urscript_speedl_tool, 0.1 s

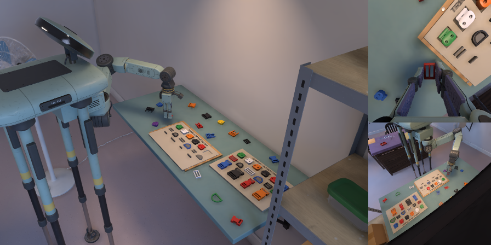R -84 980 1562, 0 100 0, -26 0 -96, 25. Base. Camera 1042, 0 55 83, 100 0 0

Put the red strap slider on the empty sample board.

speedl(in_tool([0.094, 0.131, 0.037, 0.02, 0.00, 1.36]), a=5)
rq_move(254)
set_base([0.000, 0.000, 0.00])
